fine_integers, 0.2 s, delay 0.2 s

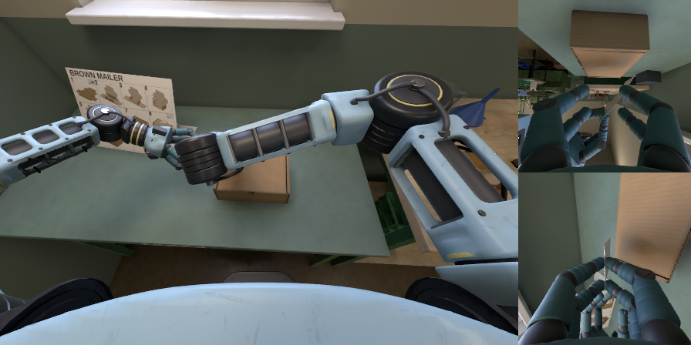R 458 88 216, 70 0 -71, -71 1 -70, 0, tips 18 -5 131, 19 6 131, -19 6 130, -19 -6 130. L 464 176 184, -1 -87 -50, 100 -1 0, 40, tips 18 28 131, 19 -28 131, -19 -28 131, -19 28 131. Base. Head 0 57. Camera 124 -1 609, 54 0 -84, 0 -100 0
45752,8846,21593,-17526,17712,-7261,0,1847,-538,13120,1857,609,13095,-1857,627,13003,-1857,-588,13040,46400,17596,18352,15942,15781,-9194,3951,1848,2757,13090,1857,-2814,13097,-1857,-2784,13087,-1857,2790,13079,0,0,0,-15,9984

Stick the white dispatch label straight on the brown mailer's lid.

45727,8836,21599,-17542,17704,-7289,0,1848,345,12640,1857,-691,12395,-1857,-332,12550,-1857,412,12440,46391,17582,18363,15932,15777,-9195,3969,1847,2787,13074,1857,-2777,13141,-1857,-2721,13084,-1857,2800,13074,816,-6241,-544,1,9984
